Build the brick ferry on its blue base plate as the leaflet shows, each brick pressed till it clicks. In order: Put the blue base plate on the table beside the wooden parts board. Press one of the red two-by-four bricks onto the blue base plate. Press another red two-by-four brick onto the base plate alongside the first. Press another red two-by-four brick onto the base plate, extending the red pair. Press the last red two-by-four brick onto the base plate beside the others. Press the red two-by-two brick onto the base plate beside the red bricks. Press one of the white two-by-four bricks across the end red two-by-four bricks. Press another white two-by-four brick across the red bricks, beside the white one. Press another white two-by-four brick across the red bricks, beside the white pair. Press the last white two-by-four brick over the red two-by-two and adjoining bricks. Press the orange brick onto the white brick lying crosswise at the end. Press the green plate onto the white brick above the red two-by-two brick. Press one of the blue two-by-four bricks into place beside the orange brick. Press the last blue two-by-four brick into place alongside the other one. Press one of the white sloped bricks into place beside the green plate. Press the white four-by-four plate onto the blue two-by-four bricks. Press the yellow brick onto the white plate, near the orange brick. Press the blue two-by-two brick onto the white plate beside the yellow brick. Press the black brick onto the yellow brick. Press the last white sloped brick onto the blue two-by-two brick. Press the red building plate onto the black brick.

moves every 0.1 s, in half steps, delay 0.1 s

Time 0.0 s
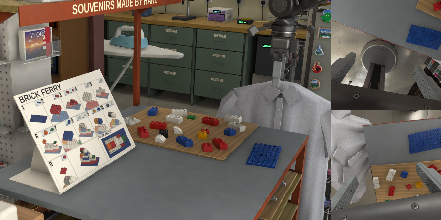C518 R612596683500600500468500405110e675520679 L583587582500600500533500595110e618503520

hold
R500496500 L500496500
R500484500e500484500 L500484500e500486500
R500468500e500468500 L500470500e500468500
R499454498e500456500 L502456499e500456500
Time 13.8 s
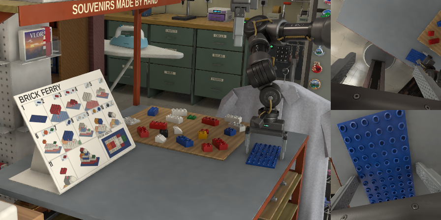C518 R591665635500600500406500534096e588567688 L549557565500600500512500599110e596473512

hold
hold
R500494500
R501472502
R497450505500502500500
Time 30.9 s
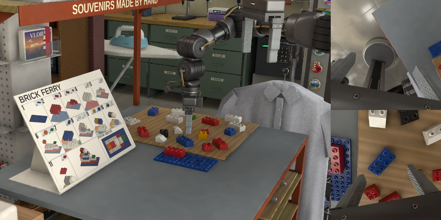C518 R528650658500600500501500600083e574556689 L554557517500600500470500595110e619472489

R530500566500462500500
R530500564500462500500
R530500564500462500500
R530500564502462499500
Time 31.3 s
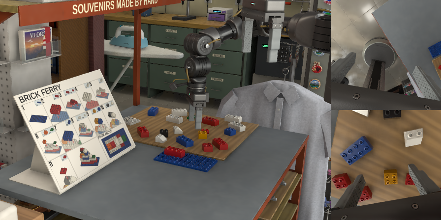C518 R534650671500600499475501597083e584557695 L554557518500600500470500595110e619472489

R530500564502460499500
R530502566500462500500
R531502568500462500500
R533500574500462500500
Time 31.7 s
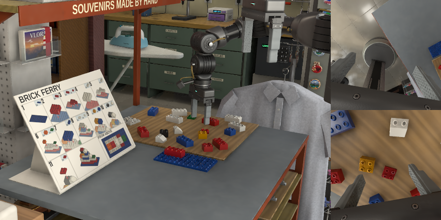C518 R541651687500600500447500585083e594557699 L554557518500600500470500595110e619472489

R536500577500460500500
R538502585500462500500
R541504588500464500500e543508512
R536510579500470500500
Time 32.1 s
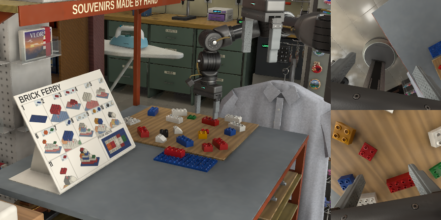C518 R548651702500600499429501570083e603558702 L554557517500600500470500595110e619473489

R529516562501480502500
R517512537502490499500
hold
hold
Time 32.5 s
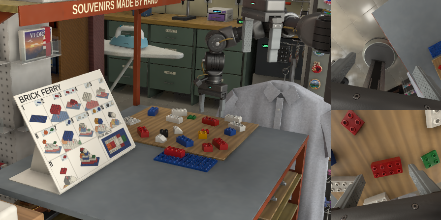C518 R552653711500600500422501563083e606559702 L554557518500600500470500595110e619473489

hold
R500500500
R501508502
R499522502
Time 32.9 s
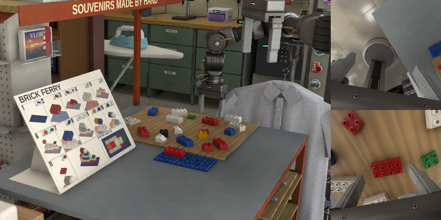C518 R552654711500600500422500563083e605559702 L554557518500600500470500595110e619473489

R499530502
R500530500
R500526500
R500518500501500502500
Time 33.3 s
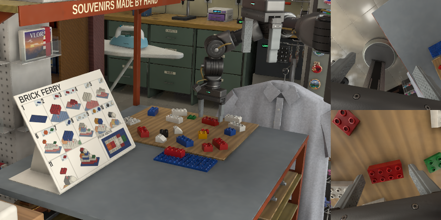C518 R551660711501600500422501563083e603559702 L554557518500600500470500595110e619473489

R500510500
hold
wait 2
R500500500500500500467
hold
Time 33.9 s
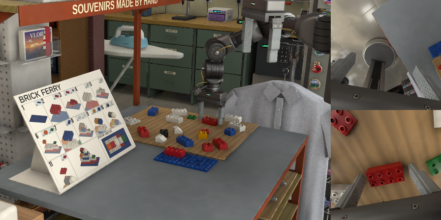C518 R551661711500600500422500563082e602559702 L554557518500600500470500595110e619473489

hold
hold
hold
hold
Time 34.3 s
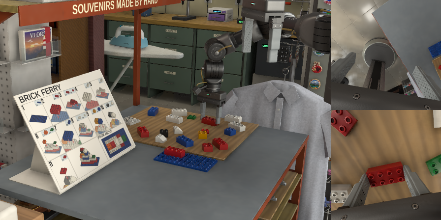C518 R551661711500600500422500563062e602559702 L554557518500600500470500595110e619473489

R501486496
R497464490
R486452469500498500500
R473458437
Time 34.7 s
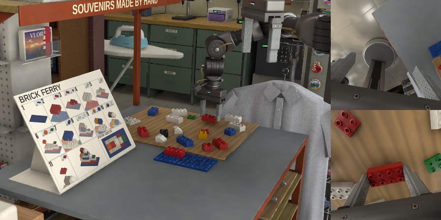C518 R550656709500600500422500563062e604558702 L554557518500600500470500595110e619473489

R461476414500496500500
R455490401500494500500
R452498396499494498500
R454500397499494498500
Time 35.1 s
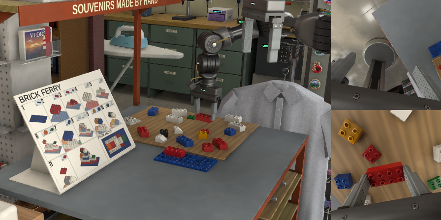C518 R542652690500600500420500560062e596558700 L554557517500600500470500595110e619473489

R454500397498492501500
R454500395498490501500e428496470
R454498397500490500500e422490463
R452498396500492500500
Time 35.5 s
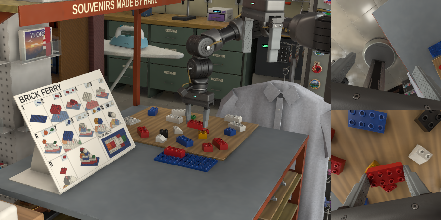C518 R532653669500600500416500555062e581557693 L554557518500600500470500595110e619472489

R452500397500492500500
R454500397500492500500
R454500397500492500500
R454498395498492501500
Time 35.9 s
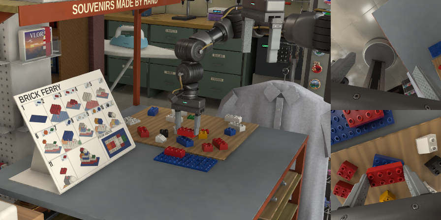C518 R522652648500600500413500550062e564557681 L554557518500600500470500595110e619473489

R454500397498492501500
R454500397500492500500
R458504404500494500500e434498422
R465510421
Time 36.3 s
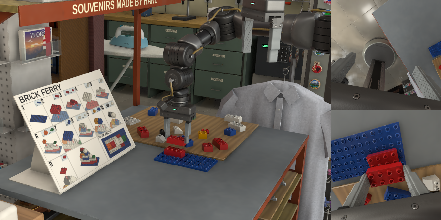C518 R513653627501600500411500545062e550557666 L554557518500600500470500595110e619473489

R476512449
R491508476
hold
hold
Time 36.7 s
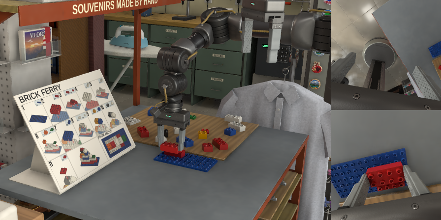C518 R510655620500600500411500545062e546558660 L554557517500600500470500595110e619473489

hold
R500510500500498500500
R498520501
R499522502
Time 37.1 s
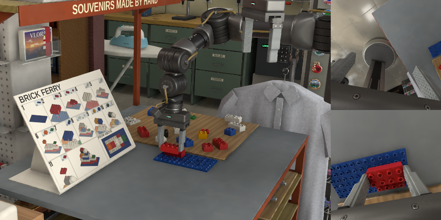C518 R510657620500600500410500545062e546559660 L554557517500600500470500595110e619473489

R501518502
R502516501
R502514501
R500514500
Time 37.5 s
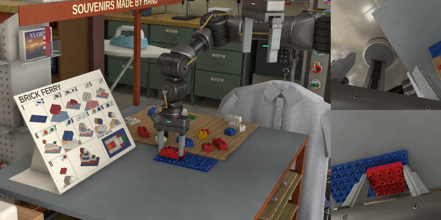C518 R510660621500600500410500545062e546561659 L554557518500600500470500595110e619473489

R500516500
R500518500
R500524500
R500526500
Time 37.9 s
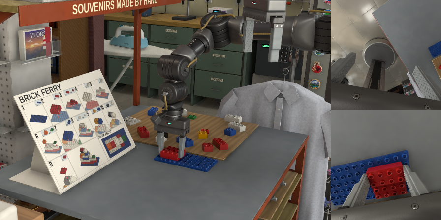C518 R510661621499600500411499545062e546562659 L555556517500600500470500595110e619473489

hold
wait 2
R500510500
R500500500500500500513
hold
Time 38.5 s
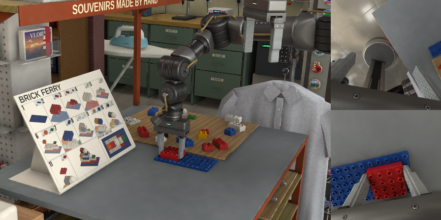C518 R510662620500600500411500545062e546562659 L555557517500600500470500595110e619473489

R500498500
hold
R502492501
R503472503
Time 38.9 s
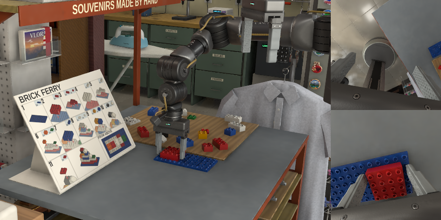C518 R510661620500600500410500545075e546561659 L554557517500600500470500595110e619473489

R505450509500502500500
R511446522500512500500
R519458536498524501500
R522474544498534501500
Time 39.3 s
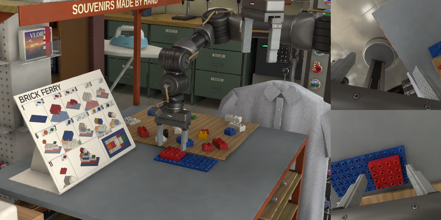C518 R512653624499600500413500549075e550557666 L554557517500600500470500595110e619473489

R522486544498538501476
R519496540500538500500
R517498537500538500500
R514500533498538501500
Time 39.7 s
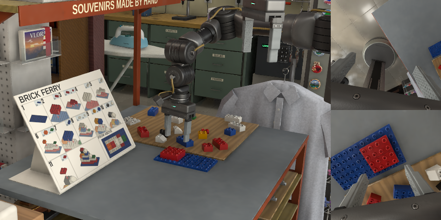C518 R516650632499600499429500570055e556557673 L554557518500600500470500595110e619473489

R512500534498538501500
R507500536498538501500
R502500535501538502500
R497502532501538502500
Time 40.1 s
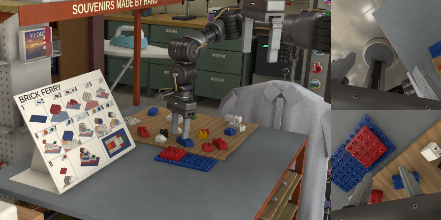C518 R518650639498600498451501587051e561557678 L554557518500600500470500595110e619473489

R495502531501538502500e510496512
R490500530498540501500
R488500529498538501500
R488500529501538502500
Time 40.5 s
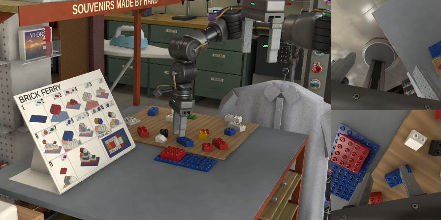C518 R516650646496600498477501597051e563557680 L554557517500600500470500595110e619473489

R485500527501538502500
R482500524501538502500
R480500523501538502500
R480500523501538502500
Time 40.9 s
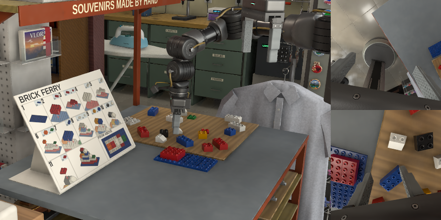C518 R513650651495600500504500600051e564558681 L554557518500600500470500595110e619473489

R480500523501538502500
R479500521501538502500
R477500520501538502500
R477500520501538502500
